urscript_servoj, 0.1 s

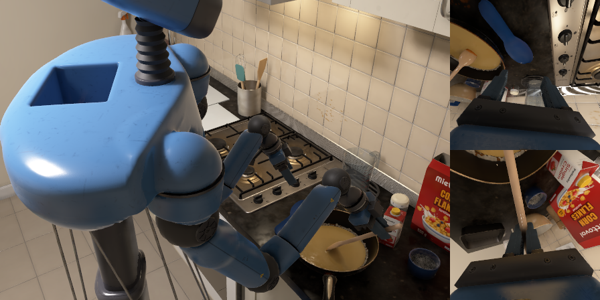R joints -38 27 91 -33 -89 68, 616 54 190, 66 -17 -73, 50 82 27, 12. L joints 38 -2 134 20 -107 -30, 414 386 168, 50 -2 -87, 4 100 0, 70. Torso joints 789. Base. Camera 108 -810 1066, 6 84 -55, 100 -8 -2
servoj([-0.6696, 0.4713, 1.5868, -0.5756, -1.5448, 1.1832]) # right
rq_move(223) # right
servoj([0.6609, -0.0410, 2.3355, 0.3406, -1.8671, -0.5316]) # left
rq_move(65) # left
set_torso([0.789])
set_base([0.000, 0.000, 0.0000])

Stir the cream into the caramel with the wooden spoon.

servoj([-0.6694, 0.4723, 1.5835, -0.5751, -1.5435, 1.1846]) # right
rq_move(255) # right
servoj([0.6608, -0.0400, 2.3338, 0.3404, -1.8666, -0.5317]) # left
set_base([0.000, 0.000, 0.0003])
